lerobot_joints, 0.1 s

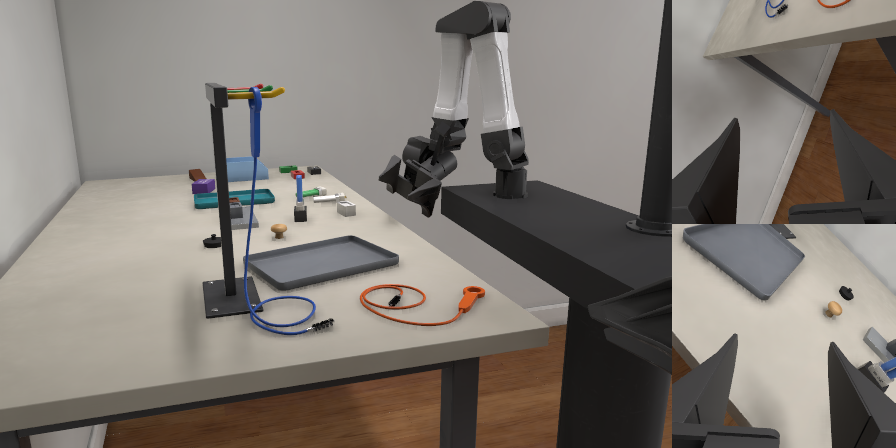R joints -54 12 163 -8 20 77, 300 -334 88, 81 49 -33, 59 -69 42, 75. L joints -58 13 153 17 23 46, 289 348 85, 77 -50 -39, -63 -49 -61, 75. Camera 643 805 331, -18 -95 -26, -98 19 -3
{"right_j1.pos": -54.2, "right_j2.pos": 11.7, "right_j3.pos": 162.9, "right_j4.pos": -7.9, "right_j5.pos": 20.1, "right_j6.pos": 77.5, "right_grip.pos": 100, "left_j1.pos": -58.0, "left_j2.pos": 12.6, "left_j3.pos": 152.9, "left_j4.pos": 16.9, "left_j5.pos": 23.0, "left_j6.pos": 46.0, "left_grip.pos": 100}

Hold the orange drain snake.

{"right_j1.pos": -49.9, "right_j2.pos": 10.7, "right_j3.pos": 164.4, "right_j4.pos": -15.3, "right_j5.pos": 20.1, "right_j6.pos": 79.2, "right_grip.pos": 100, "left_j1.pos": -54.5, "left_j2.pos": 11.2, "left_j3.pos": 150.9, "left_j4.pos": 20.6, "left_j5.pos": 24.3, "left_j6.pos": 39.8, "left_grip.pos": 100}
